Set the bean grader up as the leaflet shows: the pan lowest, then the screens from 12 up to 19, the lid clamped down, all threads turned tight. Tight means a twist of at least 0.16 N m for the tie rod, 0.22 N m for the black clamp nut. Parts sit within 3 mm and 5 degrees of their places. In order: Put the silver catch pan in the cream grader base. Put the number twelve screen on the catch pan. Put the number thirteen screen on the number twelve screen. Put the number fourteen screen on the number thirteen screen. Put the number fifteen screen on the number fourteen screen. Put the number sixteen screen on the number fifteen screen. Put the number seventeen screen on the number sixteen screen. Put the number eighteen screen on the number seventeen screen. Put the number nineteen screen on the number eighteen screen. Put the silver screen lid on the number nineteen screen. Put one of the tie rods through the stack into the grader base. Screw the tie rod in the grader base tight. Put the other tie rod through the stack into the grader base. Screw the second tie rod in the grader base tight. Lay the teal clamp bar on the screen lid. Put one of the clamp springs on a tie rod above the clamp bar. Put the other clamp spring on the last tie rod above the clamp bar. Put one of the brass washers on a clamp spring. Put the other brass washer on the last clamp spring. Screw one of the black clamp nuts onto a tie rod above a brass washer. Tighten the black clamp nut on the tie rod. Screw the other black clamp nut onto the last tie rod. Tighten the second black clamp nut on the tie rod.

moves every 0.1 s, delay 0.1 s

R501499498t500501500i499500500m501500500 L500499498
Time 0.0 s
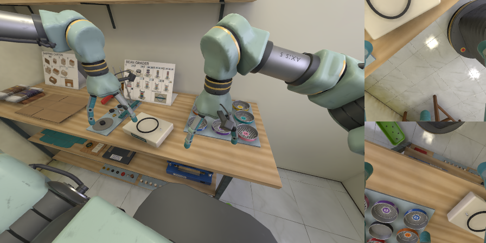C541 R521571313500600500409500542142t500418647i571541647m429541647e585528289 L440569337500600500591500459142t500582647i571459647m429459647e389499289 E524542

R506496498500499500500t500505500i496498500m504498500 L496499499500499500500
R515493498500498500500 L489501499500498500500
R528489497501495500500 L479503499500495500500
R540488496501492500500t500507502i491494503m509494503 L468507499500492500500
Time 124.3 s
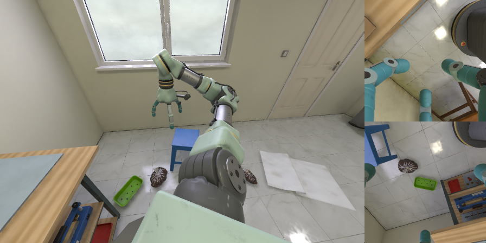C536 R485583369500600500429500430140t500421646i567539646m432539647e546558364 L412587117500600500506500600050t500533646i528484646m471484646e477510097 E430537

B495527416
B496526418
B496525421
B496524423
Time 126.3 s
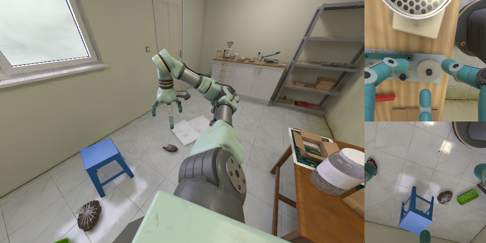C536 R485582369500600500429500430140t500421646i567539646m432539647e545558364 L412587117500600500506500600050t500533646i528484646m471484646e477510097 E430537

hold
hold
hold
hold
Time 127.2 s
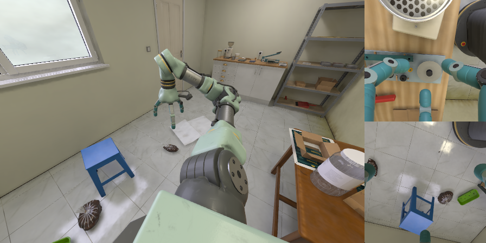C536 R489583369500600500427500432140t500421646i567539646m432539647e550558362 L409587119500600500509500600050t500533646i528484646m471484646e473510097 E432537

E596503
E619504
E639504
E656505
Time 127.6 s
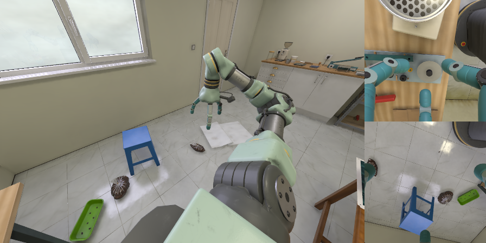C537 R550582361500600500405500468140t500421646i567539646m432539647e602557329 L373586167500600500549500587050t500533646i528484646m471484646e422510120 E456537

E669505
E678505
E683505
E682506
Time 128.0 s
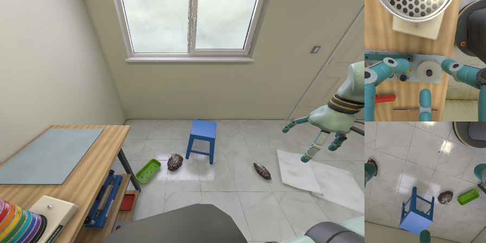C538 R619582307500600500404500529140t500421646i567539646m432539647e644557251 L362586252500600500591500542050t500533646i528484646m471484646e376509185 E492538

E677506
E667505
E654505
E636504
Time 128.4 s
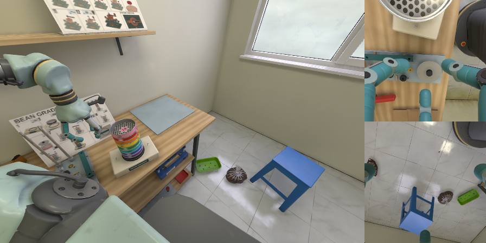C539 R640581190500600500459500591140t500421646i567539646m432539647e614556135 L429585347500600500591500460050t500533646i528484646m471484646e388509293 E541540

E615504
E591503
E565502
hold
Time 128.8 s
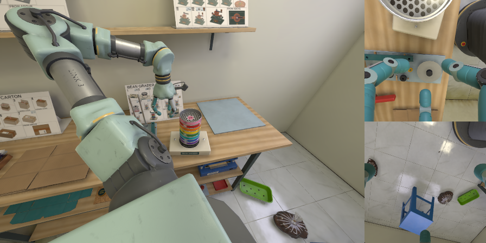C540 R611581133500600500502500600140t500421646i567539646m432539647e563556094 L489585366500600500565500424050t500533646i528484646m471484646e428508335 E566541

hold
hold
hold
hold
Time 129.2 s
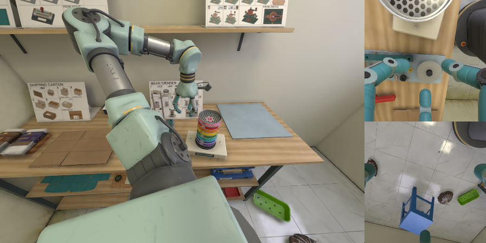C540 R598581120500600500515500599140t500421646i567539646m432539647e545556088 L507585366500600500555500416050t500533646i528484646m471484646e442508343 E574541

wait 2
L495503499
L490509498
L483518497
L477525496
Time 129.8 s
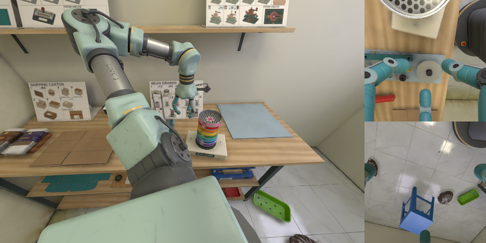C540 R598581120500600500515500599140t500421646i567539646m432539647e545556088 L504588366500600500555500416050t500533646i528484646m471484646e440509343 E574541

L472530495
L470532494
L469533495
L469534495
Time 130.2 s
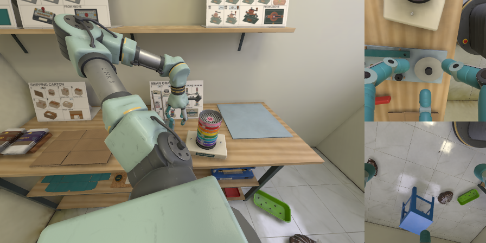C540 R598581120500600500515500599140t500421646i567539646m432539647e545556088 L494600364500600500555500416050t500533646i528484646m471484646e434512340 E574541

L469534494
L469534494500499500500
L469534494
L468534494e487513494
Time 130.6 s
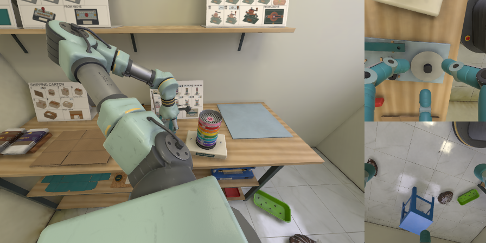C540 R598581120500600500515500599140t500421646i567539646m432539647e546556088 L484611362500600500555500417050t500533646i528484646m471484646e431515338 E574541

L468534494
L469534495
L469535495
L471536495
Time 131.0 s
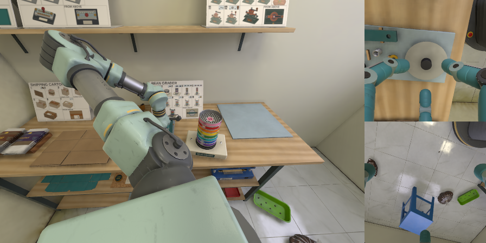C540 R598581120500600500515500599140t500421646i567539646m432539647e546556088 L473624361500600500555500417050t500533646i528484646m471484646e426519336 E574541

L475536495e493519502
L479535496e496521505
L486531498e498520507
L491526498e500517508
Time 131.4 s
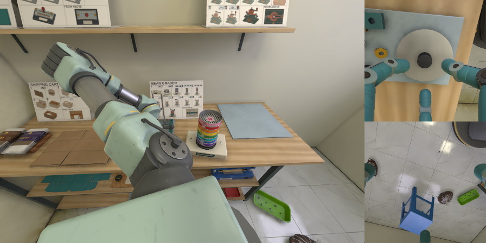C540 R598581120500600500515500599140t500421646i567539646m432539647e546556088 L464638359500600500555500417050t500533646i528484646m471484646e424525336 E574541

L496519499e501514507
L498513500e502510506
L499507500e502506504
Le500503501
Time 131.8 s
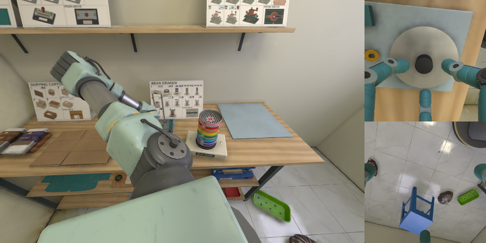C540 R598581120500600500515500599140t500421646i567539646m432539647e546556088 L463645359500600500555500417050t500533646i528484646m471484646e424531339 E574541

hold
hold
L500508501
L500516502
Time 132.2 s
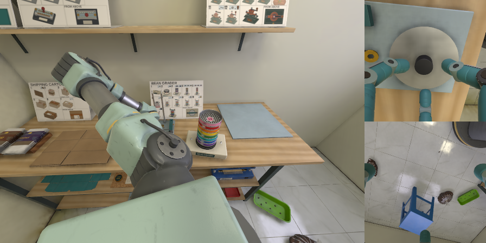C540 R598581120500600500515500599140t500421646i567539646m432539647e546556088 L463645359500600500555500417050t500533646i528484646m471484646e424531339 E574541

L500520502
L499516501
L499509500
hold
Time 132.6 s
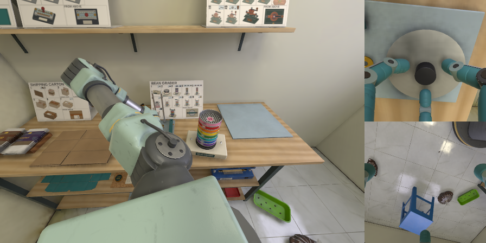C540 R598581120500600500515500599140t500421646i567539646m432539647e546556087 L463652359500600500555500417050t500533646i528484646m471484646e425536342 E574541

L500500500
hold
hold
Lt500496500i497502500m503502500
Lt500488500i490506500m510506500
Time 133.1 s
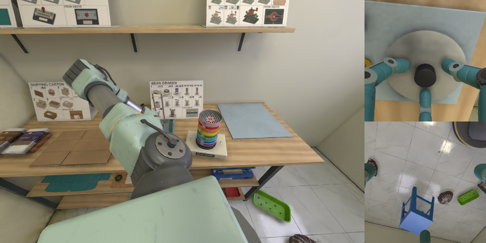C540 R598581120500600500515500599140t500421646i567539646m432539647e546556088 L463652359500600500555500417050t500533646i528484646m471484646e425537343 E574541

Li490506500m510506500
Lt500488500i490506500m511506500
Lt500498499i497501499m503501499
Lt500494497i492504496m508504496
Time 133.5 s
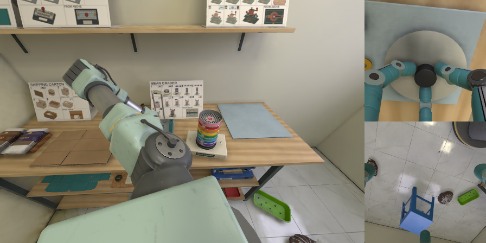C540 R598581120500600500515500599140t500421646i567539646m432539647e546556088 L463652359500600500555500417028t500522647i519489647m481489647e425537342 E574541

Lt500489494i486508492m514508492
Lt500486494i482510490m518511490
L499498500
L499492499m517510491
L499485499
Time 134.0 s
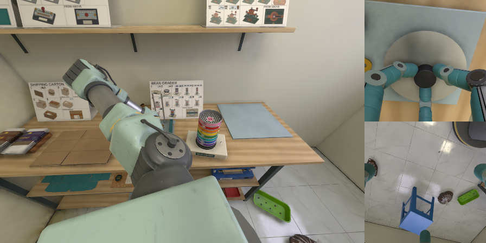C540 R598581120500600500515500599140t500421646i567539646m432539647e546556087 L463652359500600500555500417024t500520646i517490645m482490646e425536342 E574541

L502477500
L506472501500501500500e498483492
L512467503500503500500e501481494
L518463505500504500500e503480495
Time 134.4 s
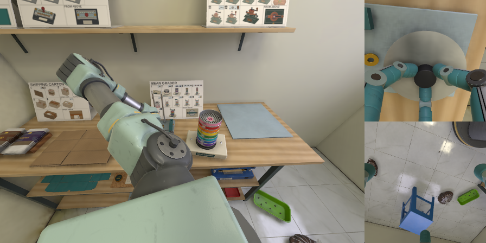C540 R598581120500600500515500599140t500421646i567539646m432539647e546556088 L465644360500600500555500416024t500520646i517490645m482490646e425530340 E574541

L521460506500505500500e506479497
L523459506499506500500e506481497
L524459506499506500500e507481498
L524460506500506500500
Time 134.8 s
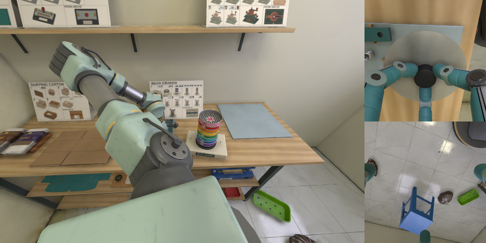C540 R598581120500600500515500599140t500421646i567539646m432539647e546556088 L473630362500600500549500413024t500520646i517490645m482490646e427523338 E574541

L524460506500507500500
L525460506500507499500
L526460506500507499500
L526460506500507500500
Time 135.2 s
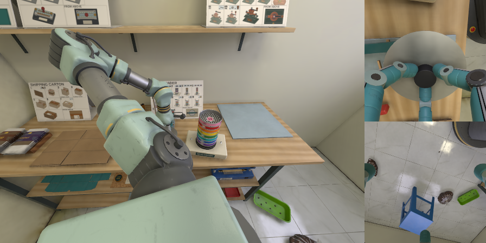C540 R598581120500600500515500599140t500421646i567539646m432539647e546556088 L482615364500600500542500409024t500520646i517490645m482490646e430516338 E574541

L526461506500508500500
L527461506500508500500
L527462506500508499500e512492506
L528462506500508499500e513493507
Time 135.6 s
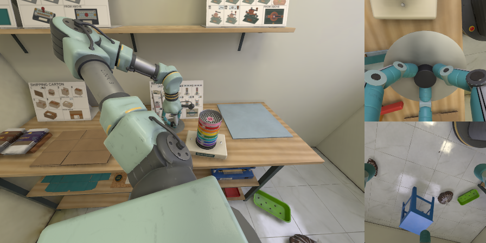C540 R598581120500600500515500599140t500421646i567539646m432539647e546556088 L491603366500600500534500406024t500520646i517490645m482490646e434512339 E574541

L529464505500508499500
L530465505500507500500
L531468505500507500500
L533471506500507500500
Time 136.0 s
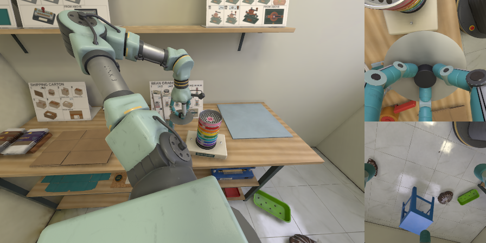C540 R598581120500600500515500599140t500421646i567539646m432539647e546556087 L502590368500600500524500403024t500520646i517490645m482490646e440509342 E574541

L535476506500506500500
L537481506500506500500
L538487506500505499500
L538493506500505499500t500487494i484510491
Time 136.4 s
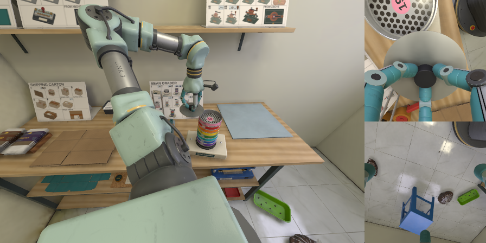C540 R598581120500600500515500599140t500421646i567539646m432539647e545556088 L516580370499600500515500401024t500520646i517490645m482490646e453507349 E574541

L536500506500505499500
L534506505500505500500
L527513504
L520517503500503499500
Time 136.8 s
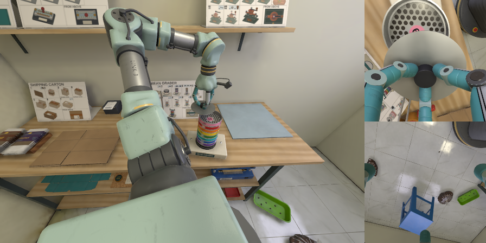C540 R598581120500600500515500599140t500421646i567539646m432539647e545556087 L528581372500600500510500400024t500520646i517490645m482490646e461509354 E574541

L511518501
L505516500
L500510499
hold
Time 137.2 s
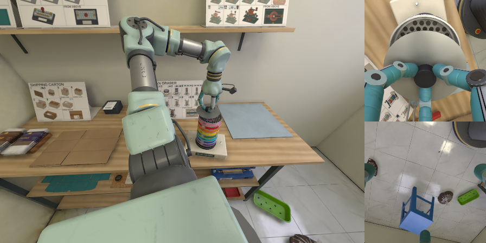C540 R598581120500600500515500599140t500421646i567539646m432539647e545556087 L534587373500600500507500400024t500520646i517490645m482490646e466513358 E574541

hold
hold
L504500498
L508502496
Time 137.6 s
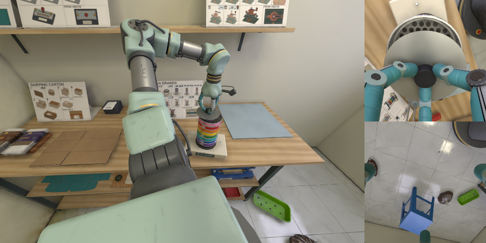C540 R598581120500600500515500599140t500421646i567539646m432539647e545556087 L534589373500600500507500400024t500520646i517490645m482490646e467514359 E574541

L510505495
L507507496
L503509498
L501508499m516511491
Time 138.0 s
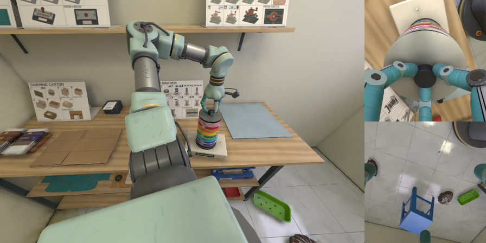C540 R598581120500600500515500599140t500421646i567539646m432539647e545556087 L537591371500600500507500400024t500520646i517490645m482490646e469515360 E574541

L499506499e502508504
hold
hold
hold
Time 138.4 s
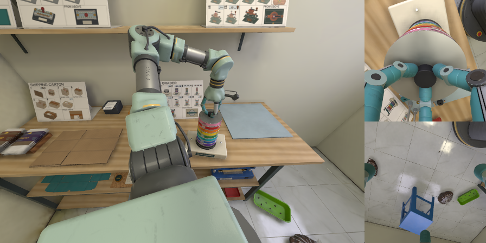C540 R598581120500600500515500599140t500421646i567539646m432539647e545556087 L538593371500600500507500400024t500520646i517490645m482490646e470517361 E574541

Lt500493497i492505496m508505496
L499498500t500501500i499500500m501500500
Lt500502500i501499500m499499500
L499496500t500503500i502499500m498499500
L498488499t500503500i503498500m497498500
L497478500t500506500i506496500m494496500
L491468504500496500500t500506500i506496500
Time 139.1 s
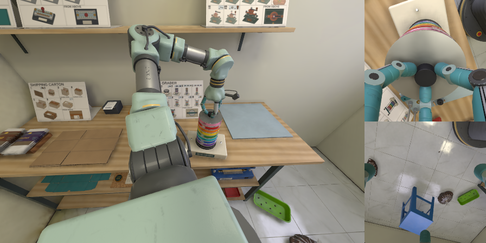C540 R598581120500600500515500599140t500421646i567539646m432539647e545556087 L538592371500600500507500400030t500523646i520489646m480489646e470517361 E574541

L483464508500491500500
L471466514500486500500t500503501i503498501
L462472519500483500500
L455480524500480500500m499499501
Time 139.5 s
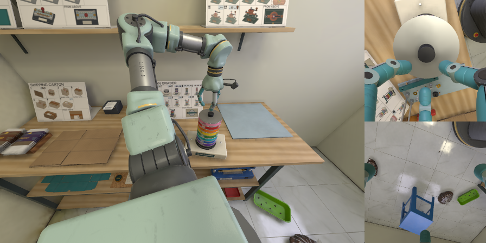C540 R598581120500600500515500599140t500421646i567539646m432539647e545556088 L531579375501600500519500402043t500530646i526485646m475485646e462509355 E574541

L453487525500479501500
L452494526500477501500m499500500
L451500526500477501500
L450505526500475501500
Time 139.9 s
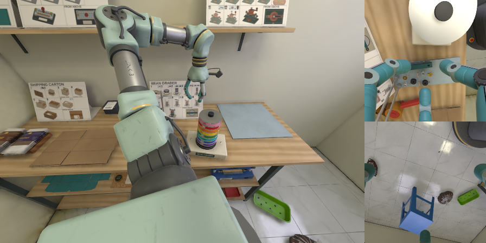C540 R598581120500600500515500599140t500421646i567539646m432539647e545556087 L515575384500600500545500411045t500531647i526485647m474485647e453507349 E574541

L448509527500475501500
L446512528500473500500
L444514529500473500500
L444513529501475500500
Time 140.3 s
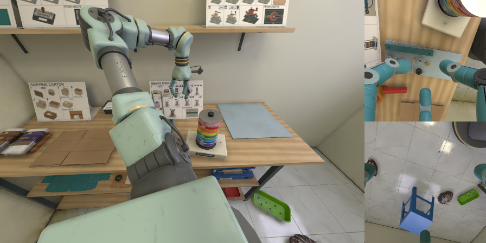C540 R598581120500600500515500599140t500421646i567539646m432539647e545556087 L498578393500600499568499426045t500531647i526485647m474485646e447508347 E574541

L447511528501478501500
L455509523501483501500
L464508518500487501500e494510502
L474506513500492501500
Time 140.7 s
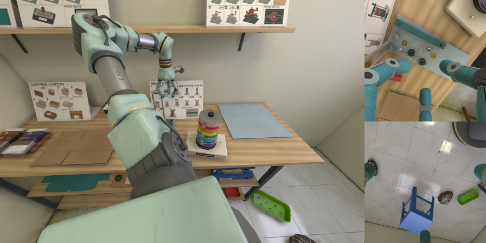C540 R598581120500600500515500599140t500421646i567539646m432539647e546556087 L480583403501600500586499449045t500531647i526485647m473485646e442511345 E574541

L482504508500495501500
L490501504
hold
hold
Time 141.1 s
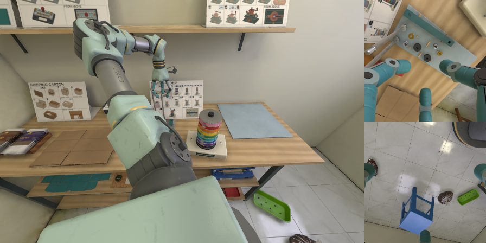C540 R598581120500600500515500599140t500421646i567539646m432539647e546556087 L472585407500600500590500456045t500531647i526485647m473485646e441514346 E574541

L499499499
hold
L499500500t500495500i496503500m503502500
L499503506t500494500i495503500m504502500
L501508512t500494500
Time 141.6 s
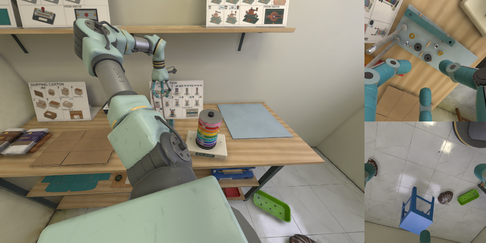C540 R598581120500600500515500599140t500421646i567539646m432539647e546556087 L472585408500600500590500456039t500527647i524486647m475486646e441514346 E574541

L508519520t500496500i496502500m504502501
L514529526t500498499i497502499m502501500
L513536530t500493497i491505496m508504497
L505536531t500499500i499500500m502501500
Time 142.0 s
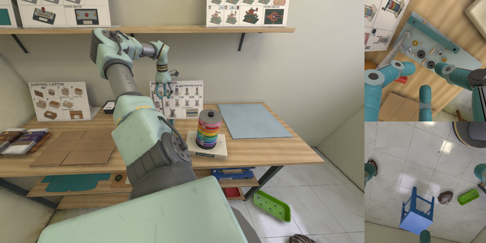C540 R598581120500600500515500599140t500421646i567539646m432539647e546556087 L476595417500600499590500456029t500522646i519489646m479488646e448522354 E574541

L491526528t500501501
L479513522
L474503515
L477499510i501500500
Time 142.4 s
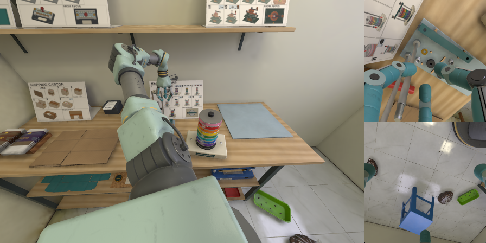C540 R598580120500600500515500599140t500421646i567539646m432539647e545556087 L471602425500600499590500456029t500523647i519488647m480489647e452530359 E574541

L484498506
L490498504
hold
hold
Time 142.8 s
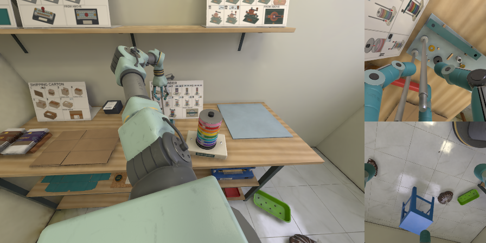C540 R598581120500600500515500599140t500421646i567539646m432539647e545556087 L467602428500600500590500456030t500523647i520489647m480488647e453531360 E574541

hold
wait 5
L499498499500499499500t500495500i496502500m505503500
L499498499500497499500
L499498499500496500500t500495500i496502500m505503500
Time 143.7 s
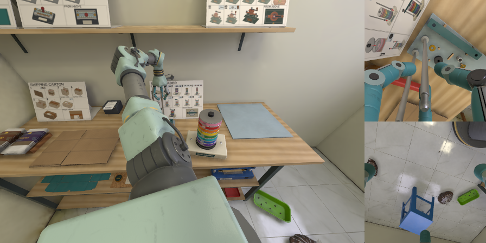C540 R598581120500600500515500599140t500421646i567539646m432539647e545556087 L467602428500600500590500456028t500522647i519489647m481489647e453531360 E574541

Lt500495500i496503500m505503500
L500499498500497500500t500495500i496503500m505503500
L500499498500497500500t500495500i496503500m505503500
L499499499501496500500t500495500i495502500m505503500
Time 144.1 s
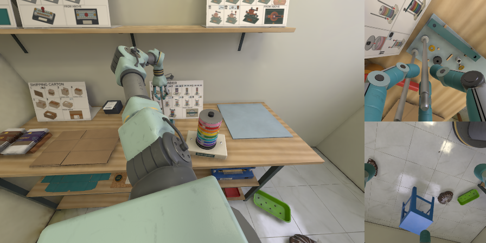C540 R598581120500600500515500599140t500421646i567539646m432539647e545556087 L467602428500600500592500460015t500515647i514492647m487492647e453531360 E574541

L499498499501497500500t500495500i495502500m505503500
L499498499500497500500t500495500i495502500m506503499
L499498499500497500500t500497498i496503497m505503497
L499493499t500492495i488507493m512507492
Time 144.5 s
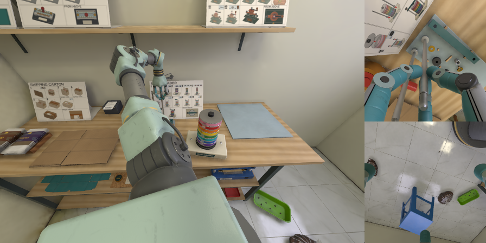C540 R598581120500600500515500599140t500421646i567539646m432539647e545556087 L467602428500600500593500464007t500510648i511494648m491495648e453531360 E574541

L499486499t500486491i482510487m519511486
L500480496500499500500t500485491i481510487m519511486
L503479491500498500500i481510487
L506482485500497499500
